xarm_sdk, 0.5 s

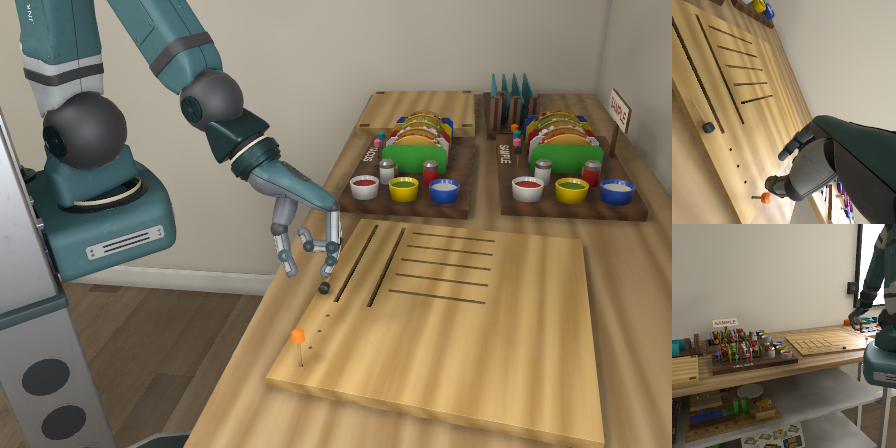R 225 -357 118, -23 -27 -93, 78 -62 -1, 15, tips 15 25 125, 16 68 126, 6 43 74. Base. Camera -63 -893 495, 47 75 -46, 83 -55 -6
arm.set_servo_cartesian([224.5, -356.8, 118.3, -179.2, 21.1, 51.7])
arm.set_gripper_position(136)
arm.move_thumb(15.1, 25.3, 124.5)
arm.move_index(15.6, 67.9, 125.6)
arm.move_middle(6.3, 43.4, 74.4)
base.move(0.0, 0.0, 0.0)

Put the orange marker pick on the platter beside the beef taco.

arm.set_servo_cartesian([179.1, -401.4, 92.1, -179.3, 22.7, 45.1])
arm.set_gripper_position(137)
arm.move_thumb(15.2, 25.4, 124.5)
arm.move_middle(6.1, 44.0, 74.0)
